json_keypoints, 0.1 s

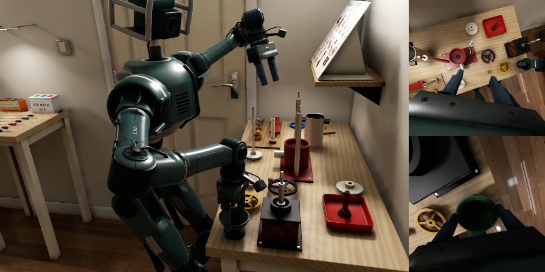R 323 -265 60, 0 1 -100, -25 -97 -1, 86. L 395 102 368, 30 -17 -94, -49 -87 0, 60. Base. Camera 456 -1024 633, -24 89 -38, 97 24 -6
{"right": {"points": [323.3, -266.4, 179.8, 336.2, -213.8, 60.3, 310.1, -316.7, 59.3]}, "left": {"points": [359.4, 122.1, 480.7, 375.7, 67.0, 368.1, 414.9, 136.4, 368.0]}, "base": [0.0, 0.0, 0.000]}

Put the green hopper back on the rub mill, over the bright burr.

{"right": {"points": [323.3, -266.5, 209.8, 335.1, -218.3, 90.3, 311.2, -312.1, 89.3]}, "left": {"points": [359.4, 122.0, 480.6, 375.8, 66.9, 368.0, 414.9, 136.4, 367.9]}, "base": [0.1, -0.1, 0.000]}
